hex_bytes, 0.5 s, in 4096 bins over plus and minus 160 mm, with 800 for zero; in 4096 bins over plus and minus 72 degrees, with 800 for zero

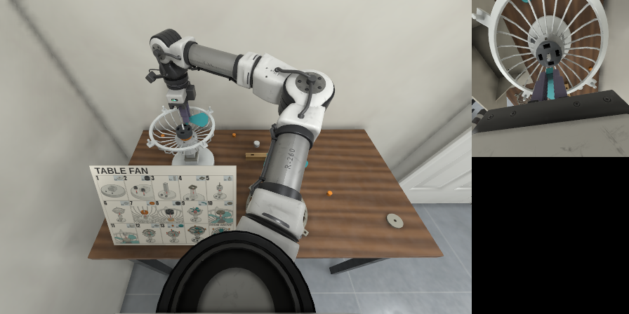R -170 418 509, 1 100 0, 4 0 100, 13. Base. Head 0 52. Camera 697, 0 78 62, 100 0 0

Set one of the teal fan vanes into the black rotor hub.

8067FB899800800800FFF800800800800800
